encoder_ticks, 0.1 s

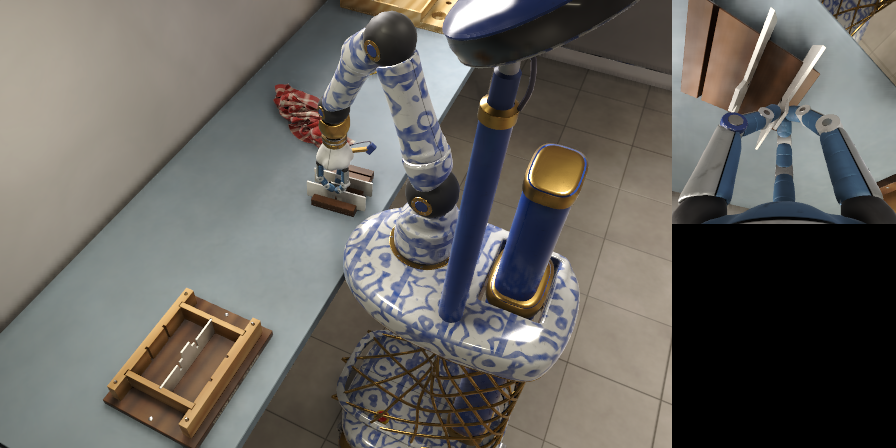R joints 4 16 -18 138 10 28 -125, 341 -102 74, -1 0 -100, -10 100 1, 5, tips 0 -13 148, 8 5 147, -7 5 148. Torso joints 582. Base. Camera -184 900 1232, 30 -58 -76, -89 -46 -1
2088,2229,1846,3618,2166,2366,621,5,0,-13,148,8,5,147,-7,5,148,582,0,0,2048

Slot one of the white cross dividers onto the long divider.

2089,2229,1846,3618,2166,2365,620,0,0,-1,142,-6,-3,139,7,-4,138,582,0,0,2048
